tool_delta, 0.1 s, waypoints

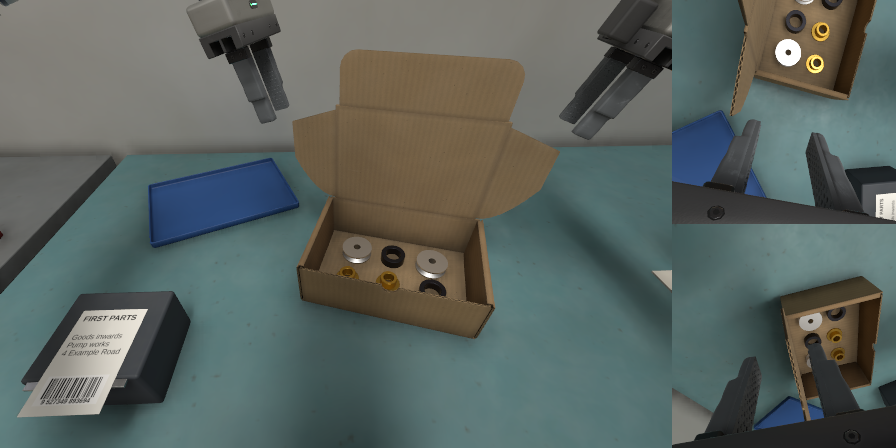R 296 158 365, -30 96 2, -24 -5 -97, 41. L -83 159 407, 28 95 -11, -21 -5 -98, 40. Base. Head 12 42. Camera 407, 0 67 74, 100 0 0

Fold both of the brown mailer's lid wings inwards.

R500500500501501500500 L496449496499499503500 B500500500 E499500
